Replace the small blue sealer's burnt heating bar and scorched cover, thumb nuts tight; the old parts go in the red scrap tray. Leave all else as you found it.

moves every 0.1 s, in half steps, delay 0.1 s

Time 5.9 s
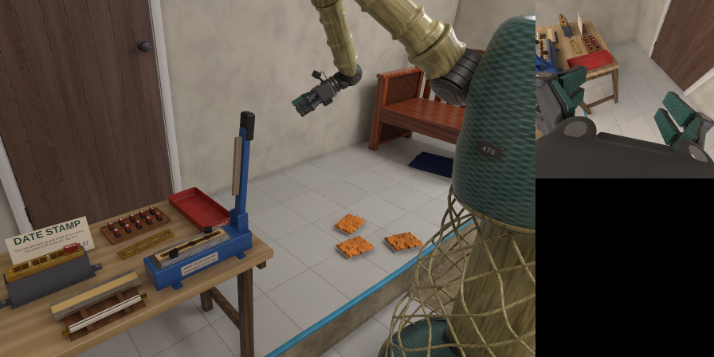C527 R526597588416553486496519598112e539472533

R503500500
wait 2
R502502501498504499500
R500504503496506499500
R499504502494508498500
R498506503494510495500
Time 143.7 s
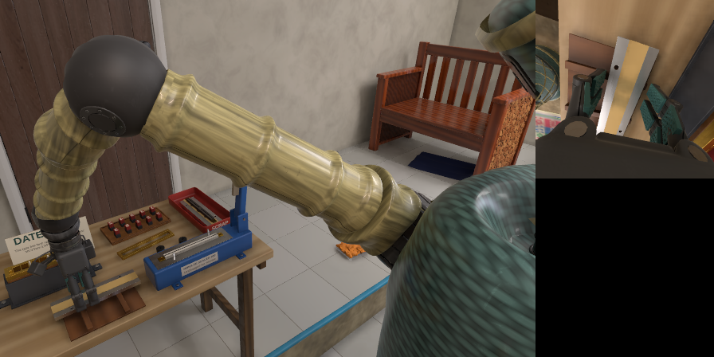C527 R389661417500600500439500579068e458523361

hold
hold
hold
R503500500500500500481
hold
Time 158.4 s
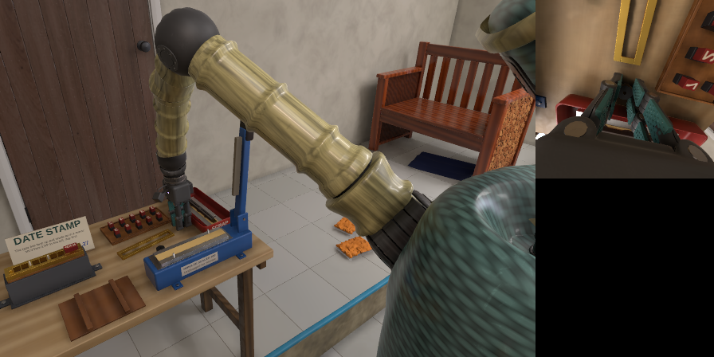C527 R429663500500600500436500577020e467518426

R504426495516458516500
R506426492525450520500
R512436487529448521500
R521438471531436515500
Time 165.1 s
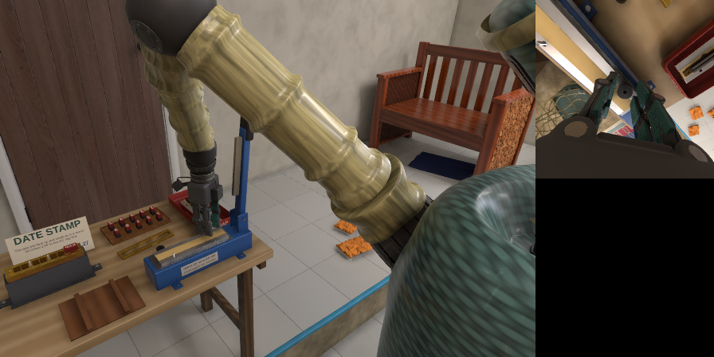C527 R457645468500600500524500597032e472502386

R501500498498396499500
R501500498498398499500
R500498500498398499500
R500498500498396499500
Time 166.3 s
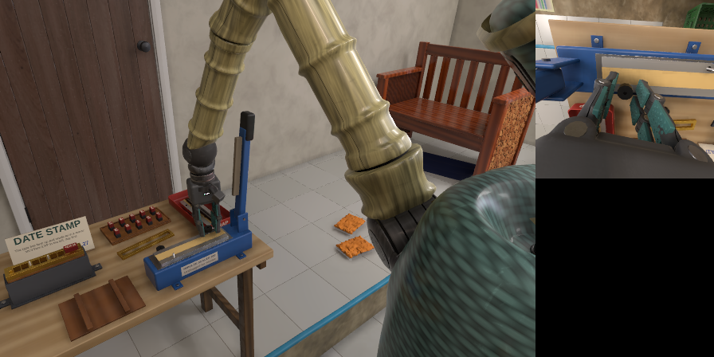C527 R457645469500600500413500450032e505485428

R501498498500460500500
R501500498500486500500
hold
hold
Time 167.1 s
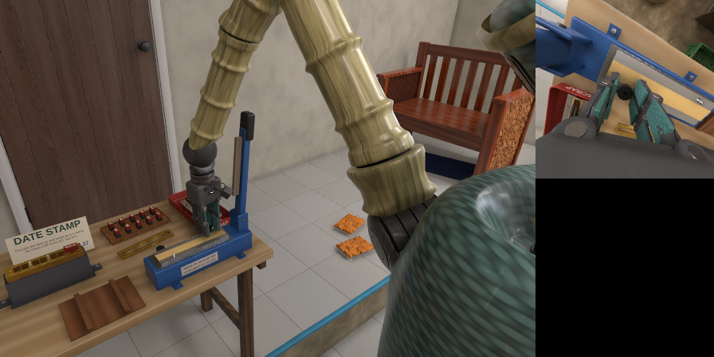C527 R457646468500600500433500426021e509485433

R500498500502594501500
R500498500503602500500
R502498501503604500490
R502496501503606500500
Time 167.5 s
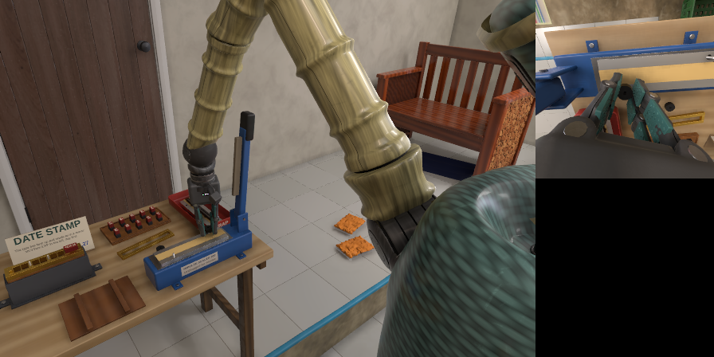C527 R457646468500600499402500480020e500486423

R502496501503604500500
R502496501503604500500e447520427
R502496501504604498500
R502496501506606499500
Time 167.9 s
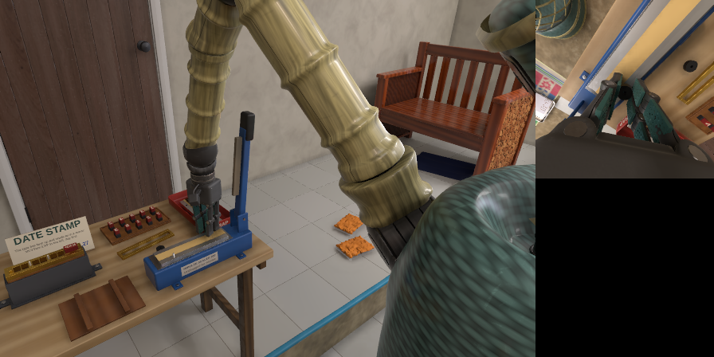C527 R457646468500600499416501554020e490489410

R502494501506606499500
R502494501503604500500e445540426
R502494501503604500500
R502494501503604500500
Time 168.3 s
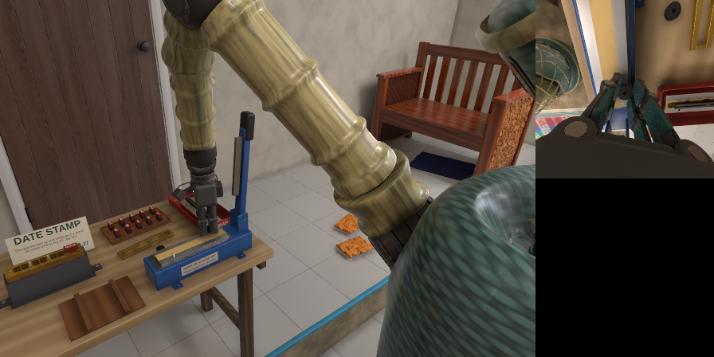C527 R457646468500600499479501598020e478496394

R500494500504606501500
R500494500506604499500
R500492500504592498500
R500492500503572500500
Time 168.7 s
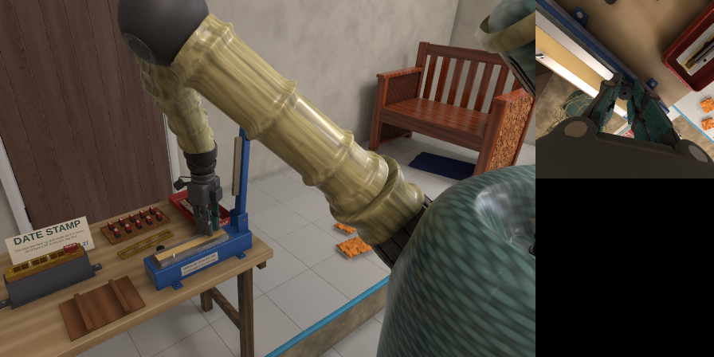C527 R457646468500600499553501585020e467507381

R500492500503542500500
hold
hold
hold
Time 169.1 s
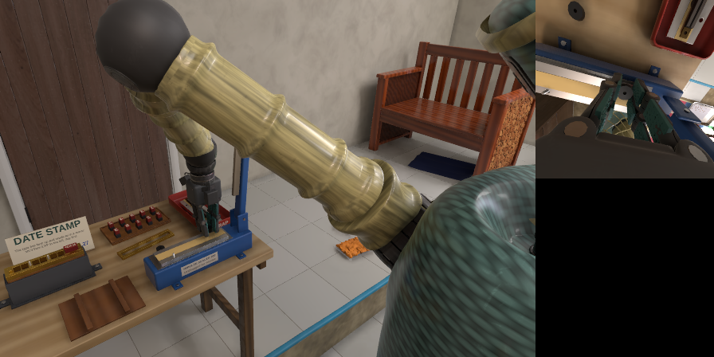C527 R457646468500600499579501561020e463513376

R501498498500500500500
hold
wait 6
R500496500502498501512
R500494500503490500500
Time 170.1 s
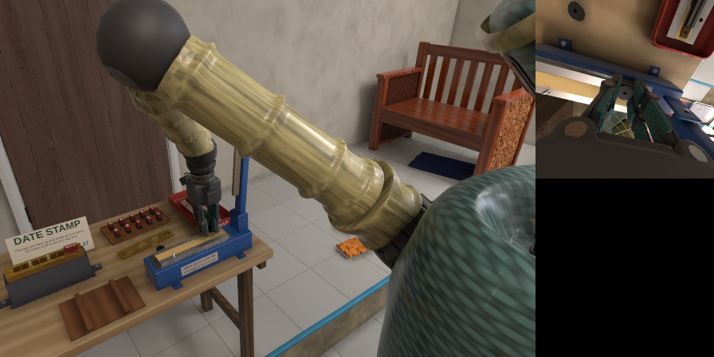C527 R457646468500600499579501561020e463513376

R500492500503458500500
R500496500500426500500
R502500501498408499500
R502502501498400499500
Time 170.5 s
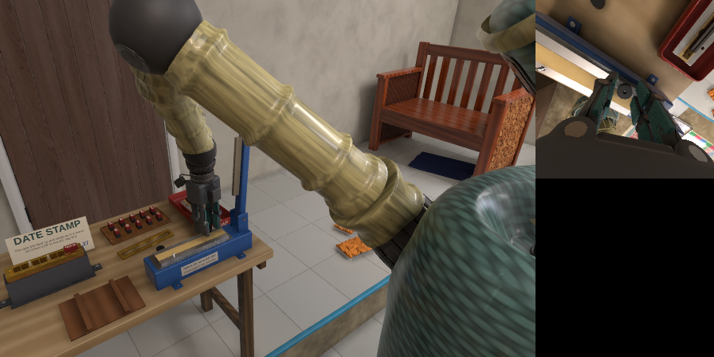C527 R457645469500600500550500586032e467508379

R500500497498396499500
R501498498498396499500
R503498500498396499500
R500500500498398499500
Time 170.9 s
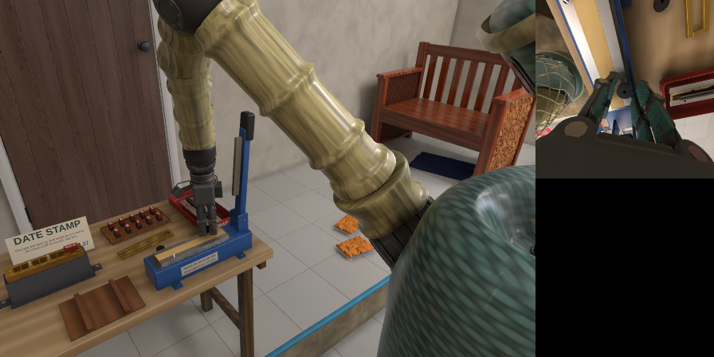C527 R457646469500600500476500597032e477497392

R500500500498396499500
R500500500498398499500
R501500498497398500500
R500500497497396500500
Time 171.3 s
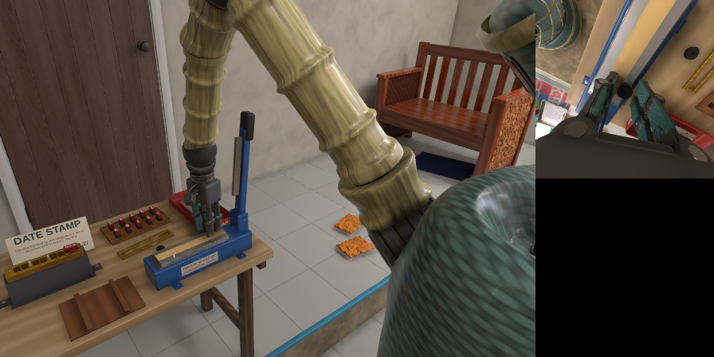C527 R457646469500600500415500552032e488490407

R500498500498396499500
R500498500500398500500
R501500498500398500500
R501500498498400499500
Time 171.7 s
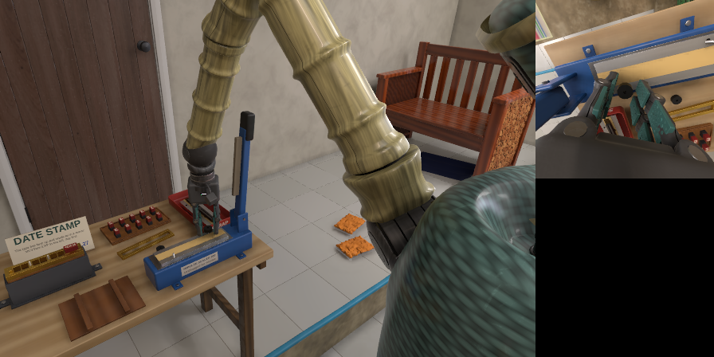C527 R457646469500600500403500477032e500486421

R500500500498412499500
R498500499498430499500
R500500497500458500500
hold
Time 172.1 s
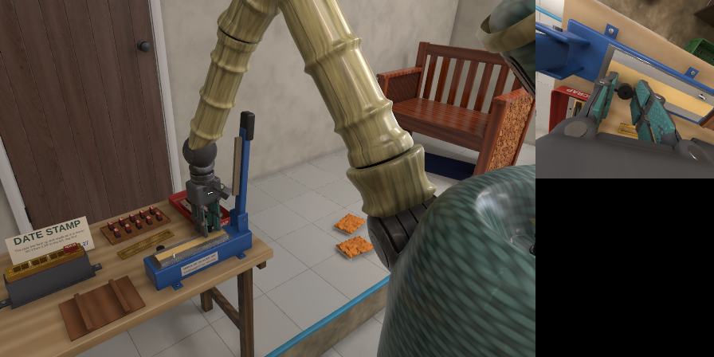C527 R457646469500600500433500426032e508485433

R501498498
hold
R500498500500502500481
hold
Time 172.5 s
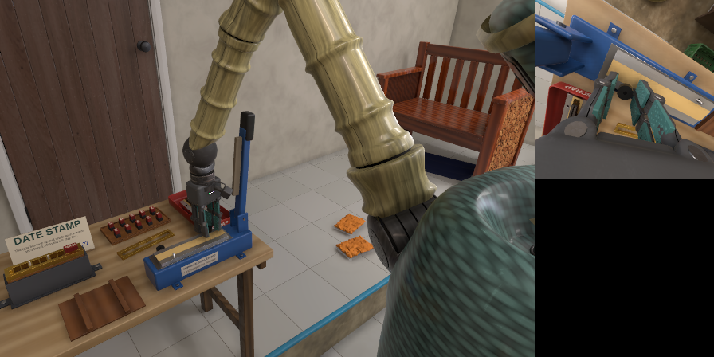C527 R457646469500600500434500424032e509485434

R501500498500510500500
R500498500500542500500
R500498500500574500500
R500498500503594500500
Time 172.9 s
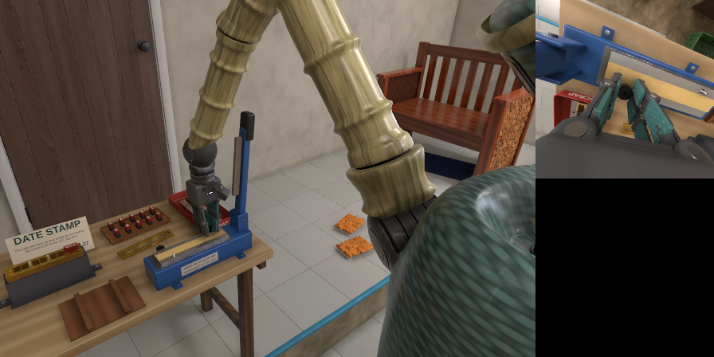C527 R457646468500600499420499440021e507485432

R502498501503602500500
R502498501503604500490
R502498501503604500500
R502496501503606500500
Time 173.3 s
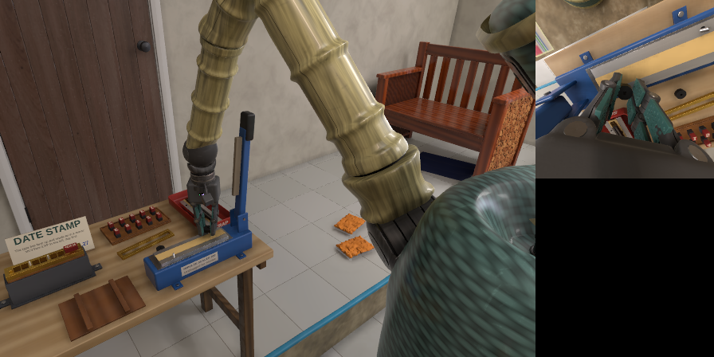C527 R457646468500600499401500510021e498486419

R502496501504604498500
R502496501504604498500
R502496501503606500500
R502496501503606500500
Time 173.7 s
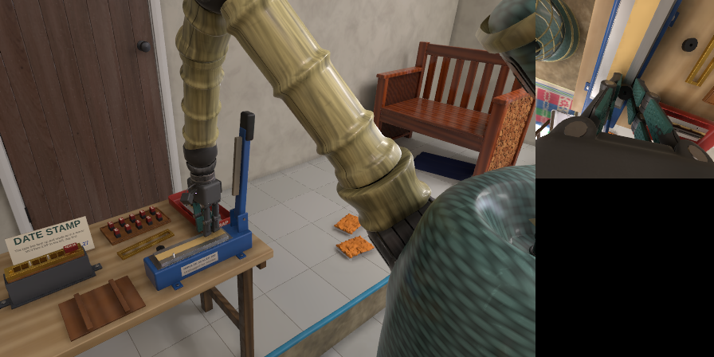C527 R457646468500600499436501577021e486491404

R502494501504604498500e442542423
R500494500504604498500
R502494501503606500500
R502494501504606501500
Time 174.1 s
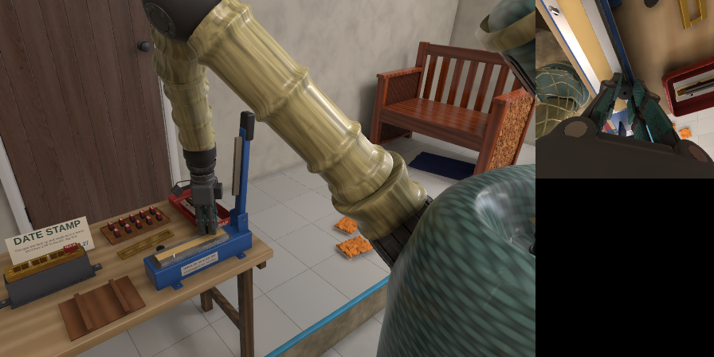C527 R457646468500600499509501600020e475499390

R502494501504602501500
R500494500503590500500
R500494500503574500500
R500494500504542498500
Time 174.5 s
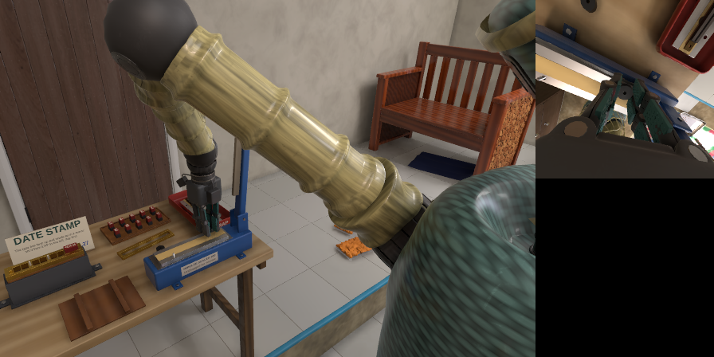C527 R457646468499600498571502570020e465510379

hold
R500494500503502500500
hold
R501498498500500500500
hold
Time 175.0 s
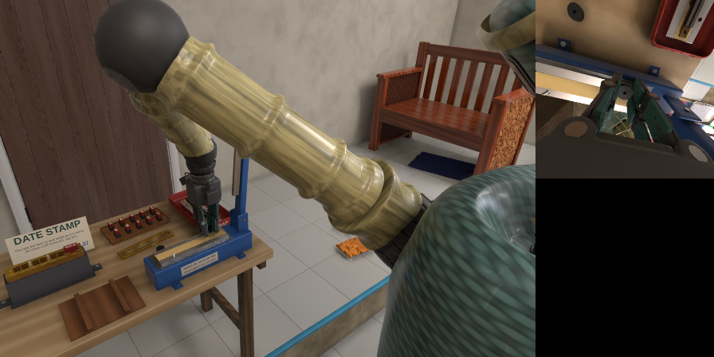C527 R457646468500600499580501561020e463513375

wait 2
R500496500500498500512
R500494500502490501500
R500494500502458501500
R501498498500426500500
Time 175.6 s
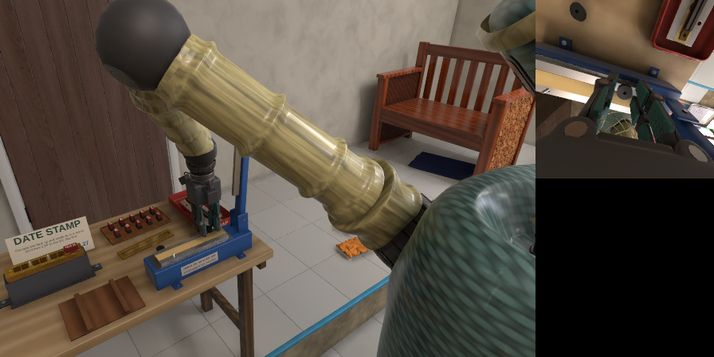C527 R457646469500600500575500566033e463512376

R503500500498408499500
R502500501498398499500
R500500500498396499500
R501498498498396499500
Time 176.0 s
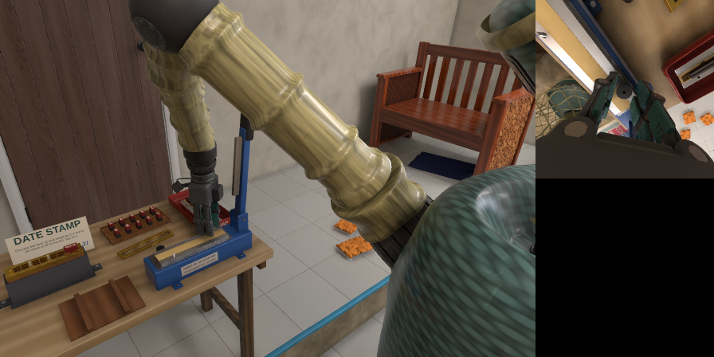C527 R457646469500600500515500599032e472502386

R501498498498398499500
R500500500498398499500
R500500500498396499500
R500500500500396500500
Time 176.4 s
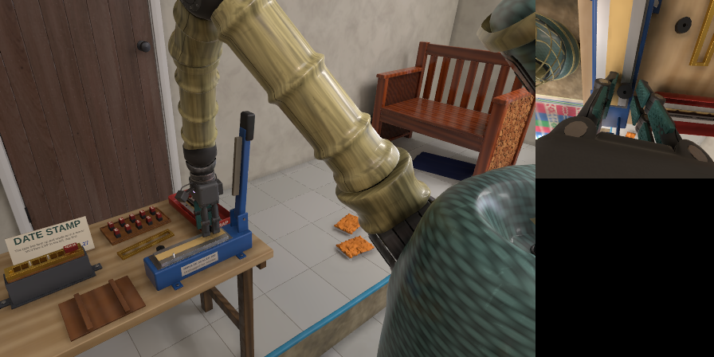C527 R457646469500600500441500581032e483493400

R501500498500398500500
R500500497498396499500
R500498500498396499500
R500500500498396499500
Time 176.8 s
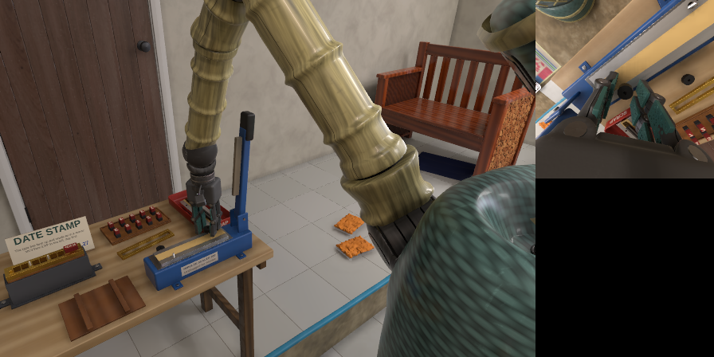C527 R457646468500600500401500516032e494487414

R501500498498398499500
R500500497498400499500
R500500500498412499500
R500500500500430500500
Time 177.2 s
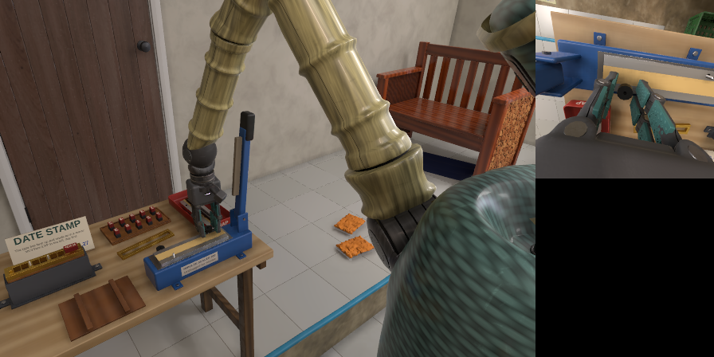C527 R457646469500600500417500444032e504485427

R501498498500458500500
hold
R500498497
hold
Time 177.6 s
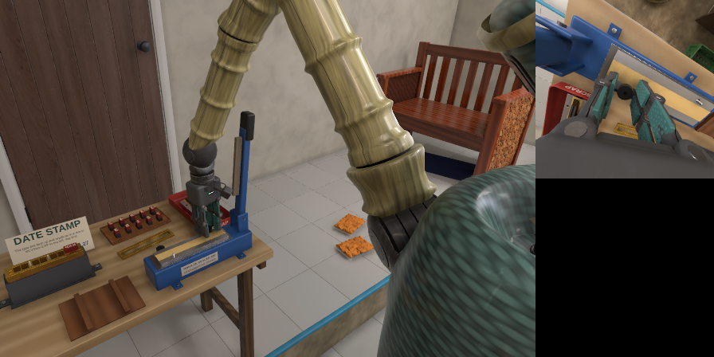C527 R457646468500600500435500424032e508485433

R500500500500502500481
hold
R500500500500510500500
R500498500500542500500
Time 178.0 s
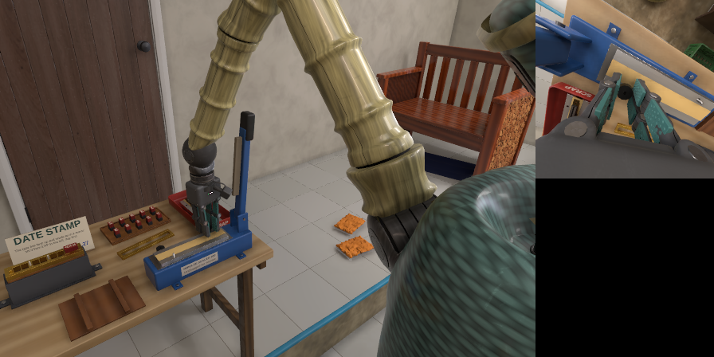C527 R457646468500600500434500425022e508485433

R500498500502574501500
R500498500502594501500
R500498500502602501500
R500498500503604500500
